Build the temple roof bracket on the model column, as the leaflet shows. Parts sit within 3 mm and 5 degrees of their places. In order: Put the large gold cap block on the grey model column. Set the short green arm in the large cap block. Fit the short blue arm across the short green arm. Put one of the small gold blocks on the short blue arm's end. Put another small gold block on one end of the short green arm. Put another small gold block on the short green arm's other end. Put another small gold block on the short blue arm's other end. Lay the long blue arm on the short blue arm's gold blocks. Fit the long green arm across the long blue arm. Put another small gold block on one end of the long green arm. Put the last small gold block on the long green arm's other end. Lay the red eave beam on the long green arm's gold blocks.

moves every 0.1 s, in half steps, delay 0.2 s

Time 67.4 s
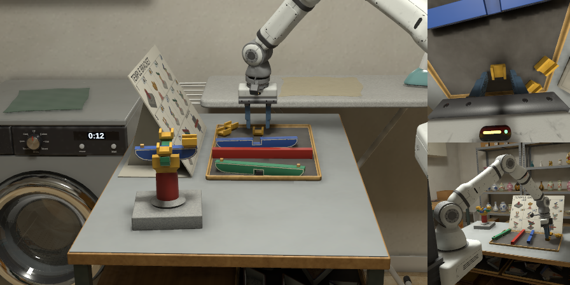C518 R530655756502599514400500509046e583536704

R500504500
hold
hold
hold
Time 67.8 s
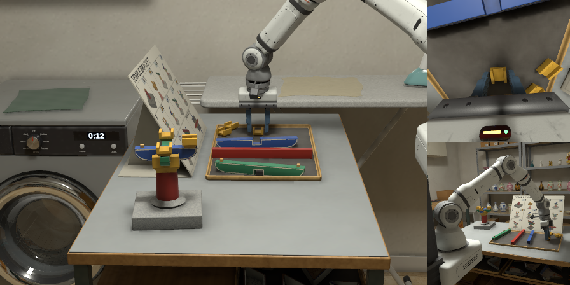C518 R530658756501599514400500510035e583537704

hold
hold
R497480492500498500500
R492460479500494500500
R478450456500484500500
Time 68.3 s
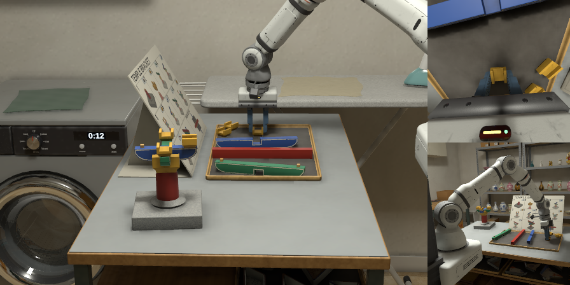C518 R530657756501599513400500509032e583537704

R468454434500476500500
R460456421500472500500
R457456416500472500500
R457458413500470500500
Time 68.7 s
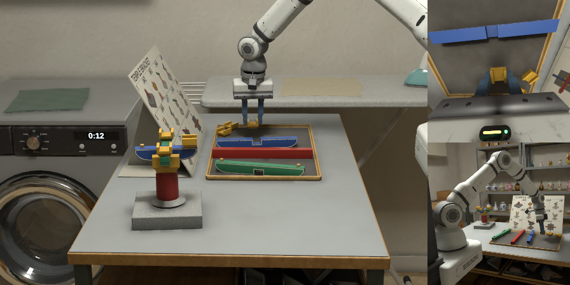C518 R524647745499599514400500496032e583531697

R457460413500470500500
R458460412499470499500
R457460410497470500500
R455462412499470501500
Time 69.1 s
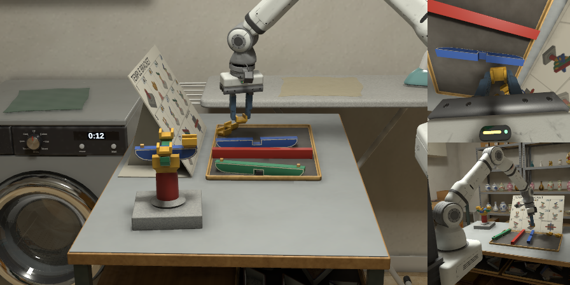C518 R515638727496599514403500474032e582524686

R455462412500470500500
R455462412500470500500
R455464412500470500500
R455466412500468500500
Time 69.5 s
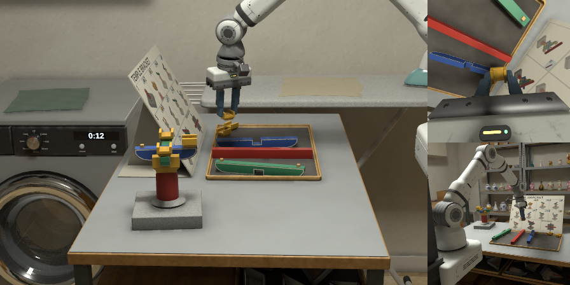C518 R505630707494599513412500453032e582520675

R455466409499468501500
R455466409497470500500
R457466410499470499500
R454468410500468500500
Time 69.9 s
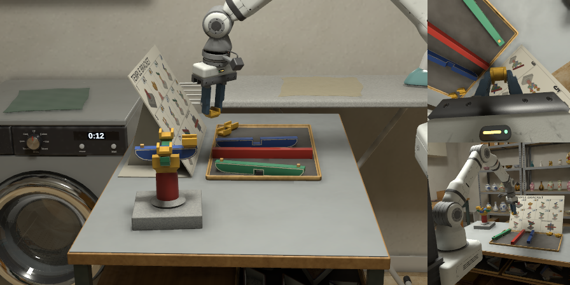C518 R495622688491599511425500434032e580519666

R455468409499468501500
R455470409499470501500
R455470409500470500500
R454472408500468500500
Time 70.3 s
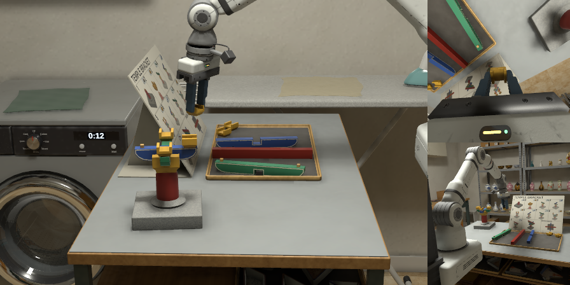C518 R485615668489599508443500418032e577521657

R454474408500468500500
R455476409500468500500
R454478408499468501500
R454480405499468501500
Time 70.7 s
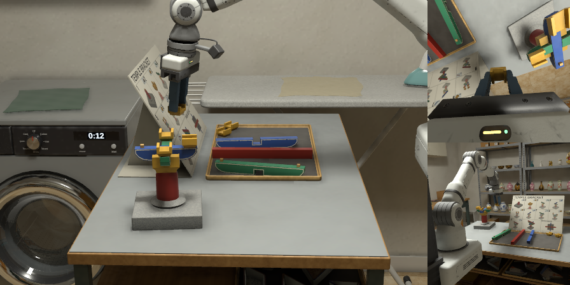C518 R474609648488599505464501407032e572526649

R455484406500468500500
R457492413500470500500
R460502421499474501500
R468514437499478501500
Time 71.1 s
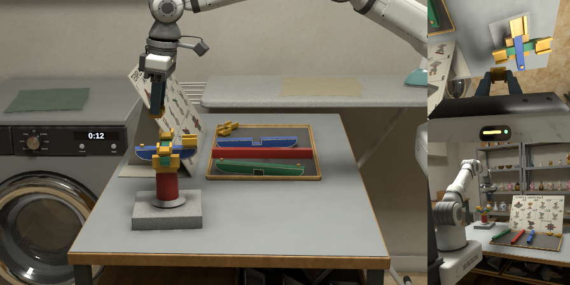C518 R464605628487599502487501401032e565536640

R478524453499484501500
R489528474500492500500
R495528490
R499518499
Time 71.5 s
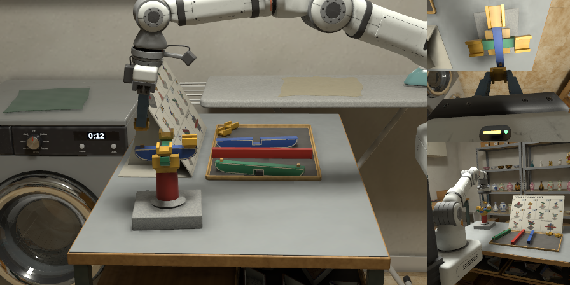C518 R458609616486599500502500400031e558551633

hold
hold
R501498501
hold
R500504500499500501500
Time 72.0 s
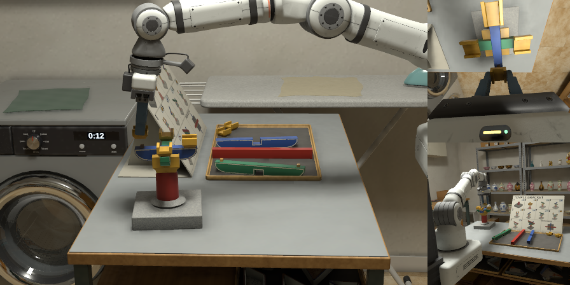C518 R458612615486599500502500400031e557554633

R501510499
R503514500500500503500
R503516500
R503516500
